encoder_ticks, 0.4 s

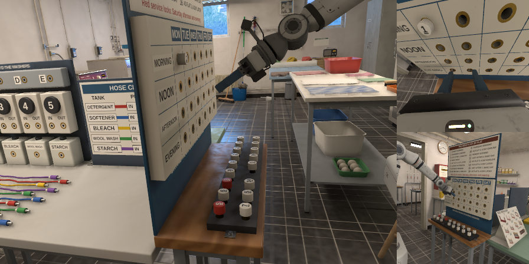R joints -18 5 116 27 2 -22, 624 189 1144, 79 28 -55, 27 -96 -9, 44. Torso joints 462. Camera 400 917 1249, 36 -89 -28, -93 -36 -7
1842,2106,3371,2360,2073,1797,44,462

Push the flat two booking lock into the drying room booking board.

1921,2166,3337,2215,2260,1923,44,462
